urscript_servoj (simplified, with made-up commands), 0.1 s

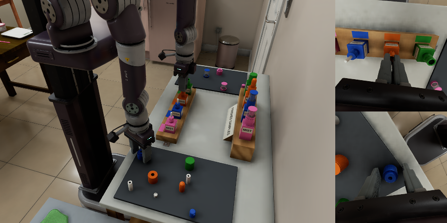R joints 21 25 85 70 -27 0 -58, 283 -274 18, 0 0 -100, -90 44 0, 49. L joints -26 48 18 112 -2 1 21, 348 46 102, 0 0 -100, 13 99 0, 8. Torso joints 892. Base. Camera 524 -780 646, -22 75 -62, 96 29 1
right: servoj([0.3661, 0.4408, 1.4887, 1.2161, -0.4686, -0.0040, -1.0145])
right: rq_move(123)
left: servoj([-0.4612, 0.8396, 0.3184, 1.9568, -0.0418, 0.0233, 0.3751])
left: rq_move(234)
set_torso([0.892])
set_base([0.000, 0.000, 0.0000])

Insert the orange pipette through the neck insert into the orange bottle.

right: servoj([0.3654, 0.4480, 1.4754, 1.2246, -0.4686, -0.0051, -1.0139])
right: rq_move(202)
left: servoj([-0.4626, 0.8435, 0.3204, 1.9519, -0.0458, 0.0237, 0.3805])
left: rq_move(125)
set_base([0.000, 0.000, 0.0002])
